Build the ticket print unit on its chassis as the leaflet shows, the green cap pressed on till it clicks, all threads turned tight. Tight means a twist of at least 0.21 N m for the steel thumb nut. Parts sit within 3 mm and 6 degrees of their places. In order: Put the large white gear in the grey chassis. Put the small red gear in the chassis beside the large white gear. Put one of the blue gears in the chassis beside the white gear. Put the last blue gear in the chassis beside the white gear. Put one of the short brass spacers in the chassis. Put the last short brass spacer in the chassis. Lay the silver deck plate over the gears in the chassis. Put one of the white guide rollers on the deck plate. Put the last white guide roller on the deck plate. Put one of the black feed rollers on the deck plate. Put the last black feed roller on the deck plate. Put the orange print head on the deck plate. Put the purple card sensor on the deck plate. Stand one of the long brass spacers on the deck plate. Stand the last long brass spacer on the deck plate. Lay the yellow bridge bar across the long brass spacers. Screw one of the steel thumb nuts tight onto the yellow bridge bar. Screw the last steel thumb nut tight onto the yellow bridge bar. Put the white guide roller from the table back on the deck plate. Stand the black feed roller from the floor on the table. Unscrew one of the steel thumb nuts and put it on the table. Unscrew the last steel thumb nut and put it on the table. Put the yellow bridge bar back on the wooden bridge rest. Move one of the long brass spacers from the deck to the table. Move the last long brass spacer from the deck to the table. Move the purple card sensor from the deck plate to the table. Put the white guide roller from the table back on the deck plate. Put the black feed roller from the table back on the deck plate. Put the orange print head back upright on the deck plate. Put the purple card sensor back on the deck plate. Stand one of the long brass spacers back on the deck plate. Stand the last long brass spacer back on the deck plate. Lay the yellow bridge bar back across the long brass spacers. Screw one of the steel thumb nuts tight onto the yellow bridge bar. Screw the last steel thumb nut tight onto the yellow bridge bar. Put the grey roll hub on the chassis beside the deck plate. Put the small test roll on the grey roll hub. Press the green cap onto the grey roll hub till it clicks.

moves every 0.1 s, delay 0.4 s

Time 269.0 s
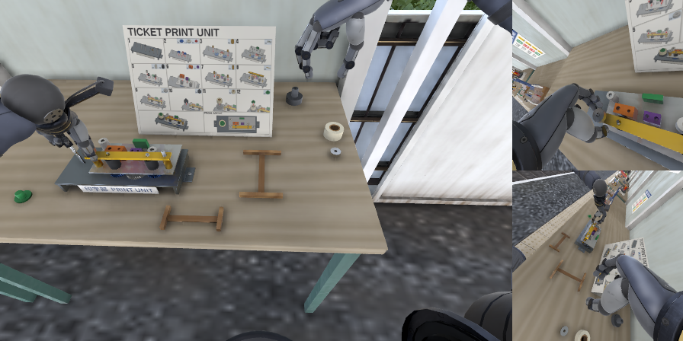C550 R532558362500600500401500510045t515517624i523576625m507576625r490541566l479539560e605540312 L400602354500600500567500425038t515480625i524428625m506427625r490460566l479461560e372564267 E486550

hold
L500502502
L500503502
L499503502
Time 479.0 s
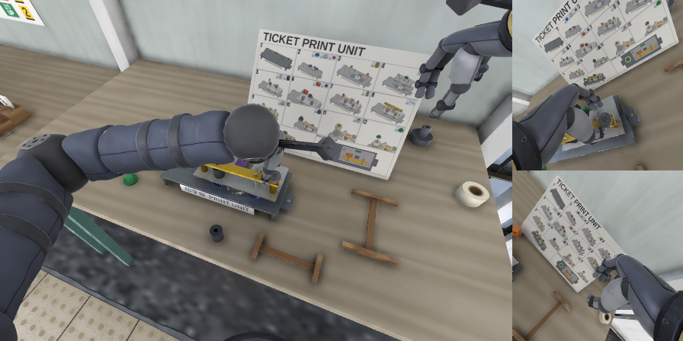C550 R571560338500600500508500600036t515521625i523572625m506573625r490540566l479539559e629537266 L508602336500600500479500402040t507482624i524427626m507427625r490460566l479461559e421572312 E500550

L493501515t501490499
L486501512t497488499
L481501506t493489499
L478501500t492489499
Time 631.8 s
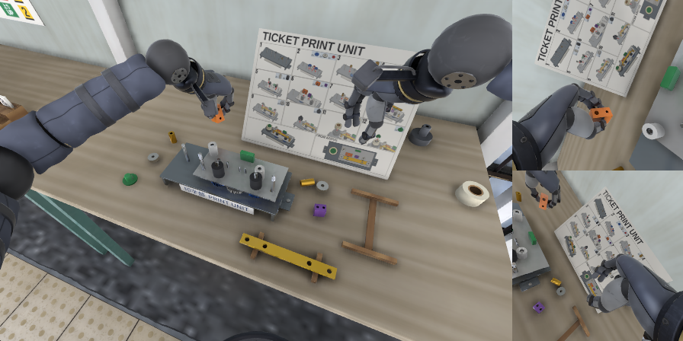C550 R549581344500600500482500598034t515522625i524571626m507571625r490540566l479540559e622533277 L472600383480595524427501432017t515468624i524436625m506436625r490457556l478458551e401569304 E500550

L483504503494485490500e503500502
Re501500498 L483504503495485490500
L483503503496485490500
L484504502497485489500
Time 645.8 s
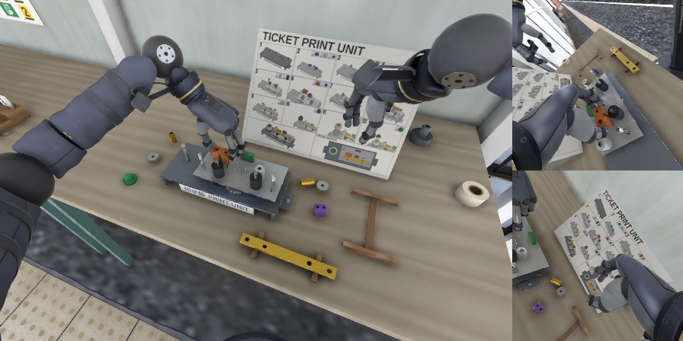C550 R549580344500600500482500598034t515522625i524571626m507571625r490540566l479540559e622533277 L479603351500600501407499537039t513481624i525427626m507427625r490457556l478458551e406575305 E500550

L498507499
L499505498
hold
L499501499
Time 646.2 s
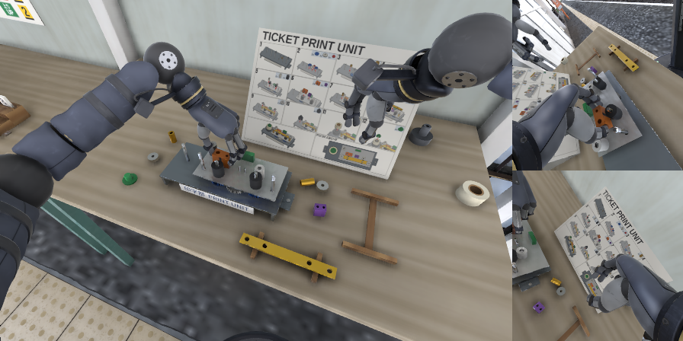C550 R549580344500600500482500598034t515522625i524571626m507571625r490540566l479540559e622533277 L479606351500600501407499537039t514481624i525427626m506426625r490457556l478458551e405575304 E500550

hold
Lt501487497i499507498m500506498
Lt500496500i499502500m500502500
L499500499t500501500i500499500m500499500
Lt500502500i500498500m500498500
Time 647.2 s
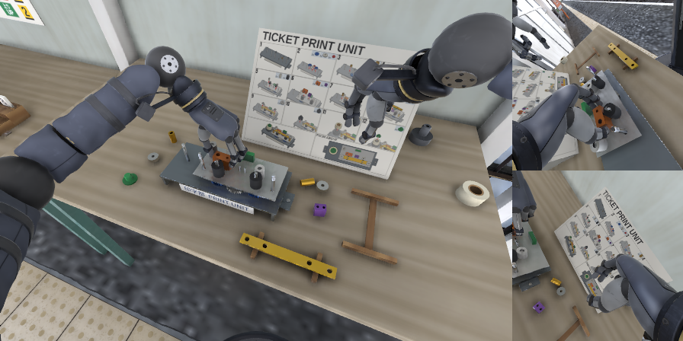C550 R549580344500600500482500598034t515522625i524571626m507571625r490540566l479540559e622533277 L479608351500600501407499537042t515482625i524425626m507425626r490457556l478458551e405576304 E500550

Li499500500r500501504l500500503
Lt501500500r500499503l500500503
R499499498 L499499498t501495500i500504500m500505500r500501504l501501504
R499493498 L499490498i500505500l501501503
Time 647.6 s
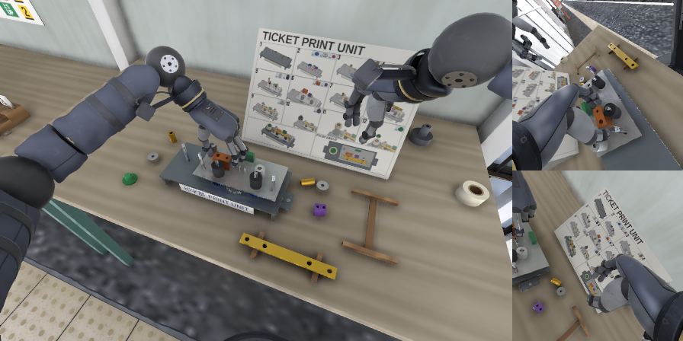C550 R549580344500600500482500598034t515522625i524571626m507571625r490540566l479540559e622533277 L479608351500600501407499537052t514487624i524419626m507420626r490458558l478459554e405576304 E500550

R500484498500501500500 L500480499500499500500t500495500i500506500m500505500
R507475497500504500500 L506469500500495499500t500496500i500505500m500504500
R515468494500508500500 L513465501499490499500i500503499m500502499
R524467492500512500500 L520476501499485498500t500492499i500505499m500505499r500500498l500500498
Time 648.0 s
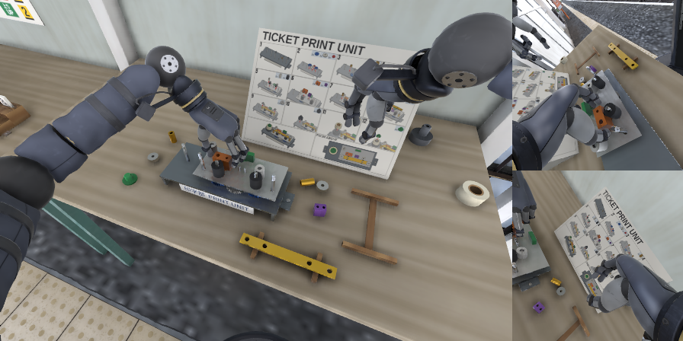C550 R549580344500600500482500598034t515522625i524571626m507571625r490540566l479540559e622533277 L479608351500600501407499537051t515486624i524420626m507420626r490459564l478460558e405576304 E500550

R530469491500514500500e509496481 L524492501500482498500t500499500i500501500m500501500r500499500l501500500
R531475491500513499500e510499480 L524502501500481497500t500494499i500503500m500504500r500500499l500500499
R529482491500510499500e509503482 L522504501500481497500t500502500i500498500m500499500r500500501l500500501
R520494493 L520505500500481497500
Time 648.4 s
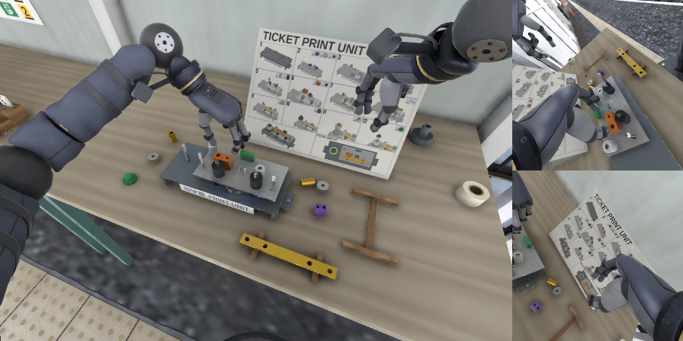C550 R553570343500600500488500599034t515522625i524571626m507571625r490540566l479540559e623530274 L482596352500600500405500530039t515481624i524427626m507426625r490460566l479461560e407572306 E500550

R510503496500502500500 L520505498500481497500
R503506498 L521505497501482497500e510501504
L521505496501482497500
L520504495501481497500
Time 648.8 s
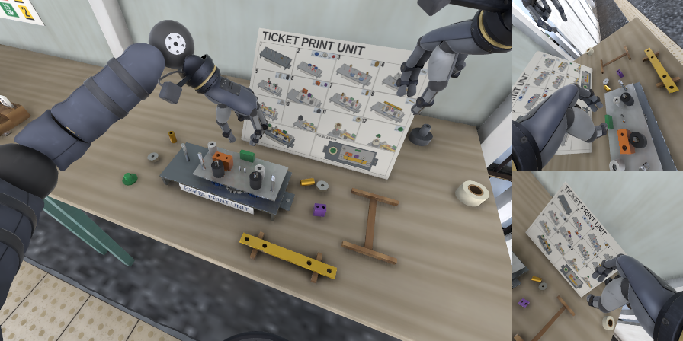C550 R566559340500600501506499600034t515522625i524571626m507571625r490540566l479540559e626529267 L493594353504600500400504503032t515476624i524429625m507429625r490460565l479461559e408573307 E500550

L520505493501481497500
L520505492501481497500
L520505490501481497500
L520505489502481497500
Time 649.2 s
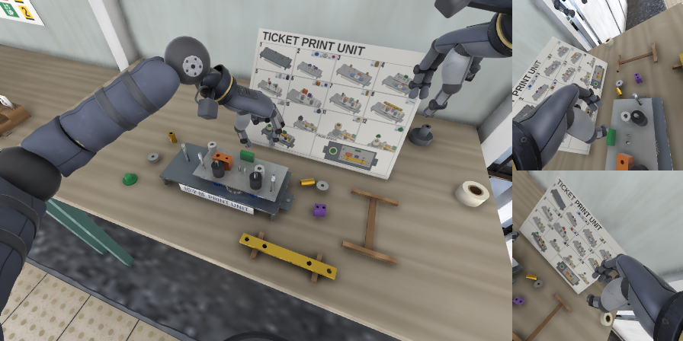C550 R569561340500600500508500600034t515522625i524571626m507571625r490540566l479540559e628531264 L501596353507600502402507480036t515479624i524427625m507428625r490460566l479461560e408574306 E500550

L519505488502481498500
R498500498 L518505487502481498500
L518505486502481498500
L517505484502481498500
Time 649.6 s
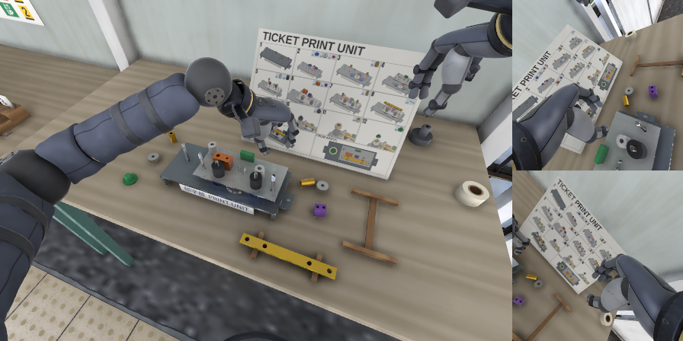C550 R569561340500600500508500600034t515522625i524571626m507571625r490540566l479540559e628531264 L511598350510599506414512450036t515479624i524427625m507428625r490460566l479461560e411576307 E500550

L516504483502481498500
L515504483502481498500
L515505482502481498500
L514505481502481499500
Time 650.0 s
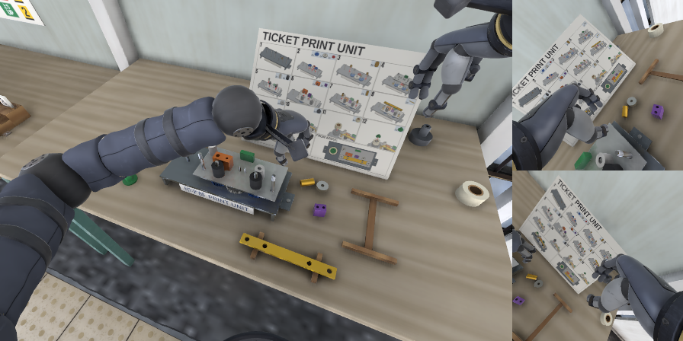C550 R569561340500600500508500600034t515522625i524571626m507571625r490540566l479540559e628531264 L519600346511599511429515431036t515479624i524427625m507428625r490460566l479461560e419580308 E500550

L514506479503481499500e543503501
L515509477503482500500
L516513475502483500500e544500498
L513523478501487500500e534494500
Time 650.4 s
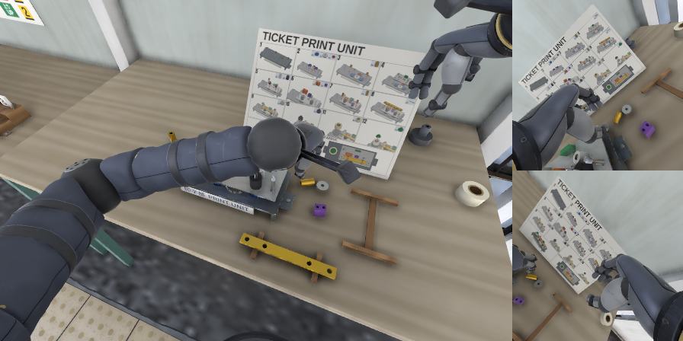C550 R569561340500600500508500600034t515522625i524571626m507571625r490540566l479540559e628531264 L527602339510598517455520413036t515479624i524427625m507428625r490460566l479461560e431584309 E500550

L508531485501491500500e521492501
L502530492e511498499
L500522497
L498512499500500500500
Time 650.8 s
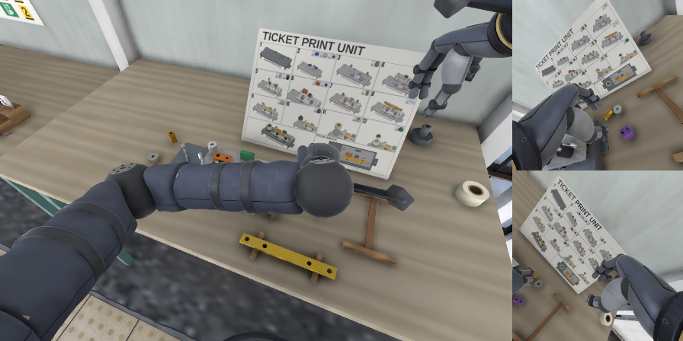C550 R569561340500600500508500600034t515522625i524571626m507571625r490540566l479540559e628530264 L533604331506597522476523406036t515479624i524427625m507428625r490460566l479461560e447586309 E500550

hold
L499501498
hold
L499502498t500497500i500503500m500503500
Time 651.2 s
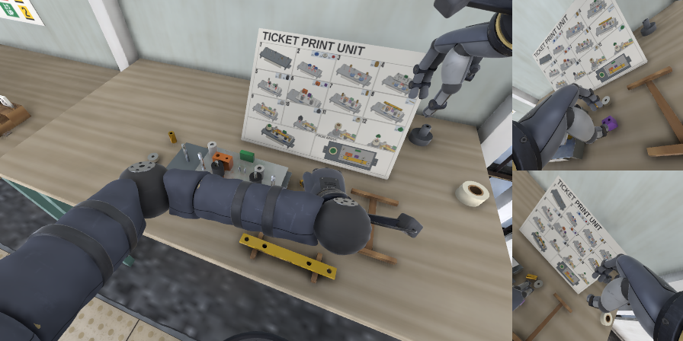C550 R569561340500600500508500600034t515522625i524571626m507571625r490540566l479540559e628530264 L536617326503597524487524404036t515479624i524427625m507428625r490460566l479461560e451585309 E500550

L499507498500499500500t500496500i500504500m500504500
L499514498t500496500i500504500m500504500
L499516498t500497500i500504500m500504500
L499514499t500497500i500504500m500504500
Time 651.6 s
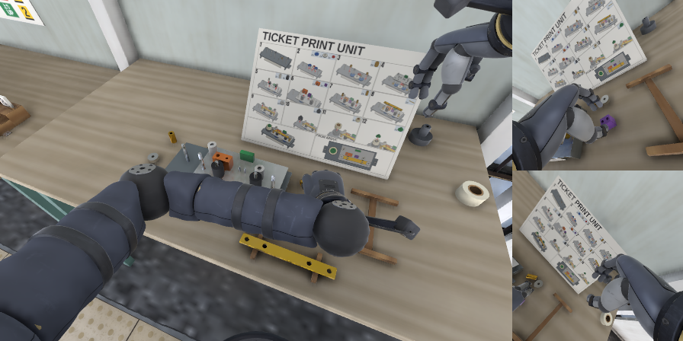C550 R569561340500600500508500600034t515522625i524571626m507571625r490540566l479540559e628530264 L536618326503597524487524404036t515479624i524427625m507428625r490460566l479461560e451586308 E500550

L498509499t500497500i500504500m500504500
Lt499497500i500504500m500504500
Lt499497500i500504500m500504500
Lt500497500i500504500m500504500
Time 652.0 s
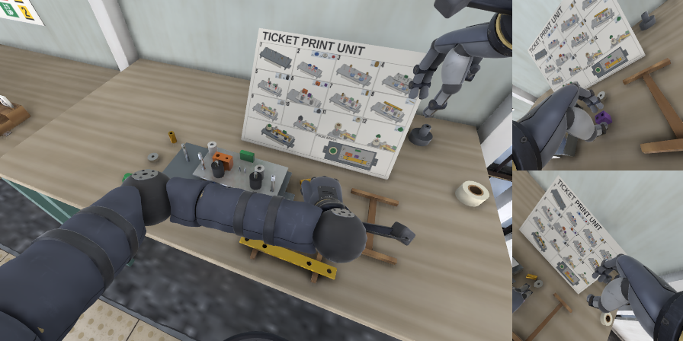C550 R569561340500600500508500600034t515522625i524571626m507571625r490540566l479540559e628531264 L536623326503597524488524404026t516474624i524433625m507433625r490460566l479461560e451588307 E500550

Lt500497500i500504500m500504500
Lt500501500i500505500m500505500
Lt500496499i499501499m500501499
Lt501489497i499503498m499503498r500500498l500500498
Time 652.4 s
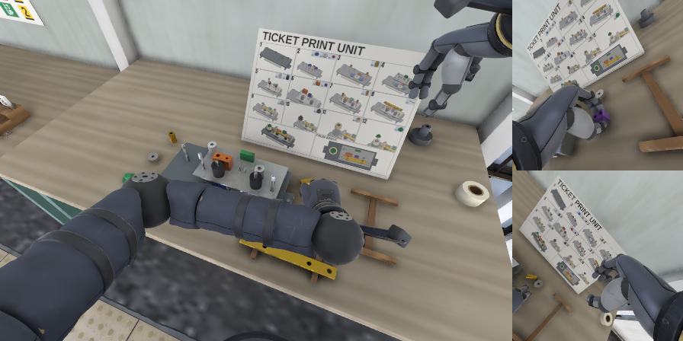C550 R569561340500600500508500600034t515522625i524571626m507571625r490540566l479540559e628531264 L536624326503597524488524404018t515471624i524438625m507438625r490460566l479461560e451589307 E500550

Lt502481495i499505498m499505497r500500497l501500497
Lt502483495i499507498
Li499508498m500507497r500500497l501499497
Li499509497m500508497r500500497
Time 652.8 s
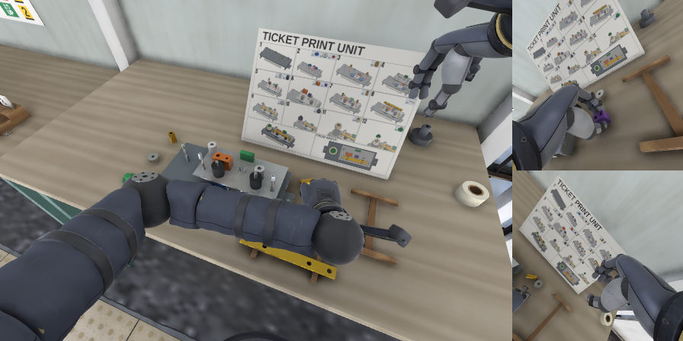C550 R569561340500600500508500600034t515522625i524571626m507571625r490540566l479540559e628531264 L536624326503597524488524404016t515472624i524440625m507441625r490460566l479461560e451589307 E500550

Lr500500497l500500498
Lr500500497l500500498
hold
Lt501484495r500499497l500499498
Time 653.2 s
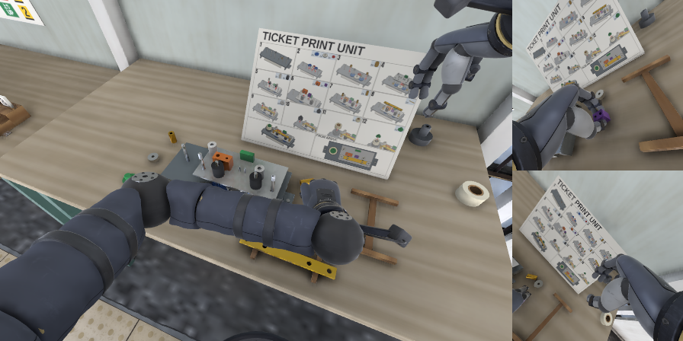C550 R569561340500600500508500600034t515522625i524571626m507571625r490540566l479540559e628531264 L536624326503597524488524404014t515468624i524440625m506440625r490460562l479460556e451589307 E500550

hold
L499499498
L499491499r499499499l500499499
L499479499e508488505
L498465499e508479509
L496455500i498507498r500499499e506463514
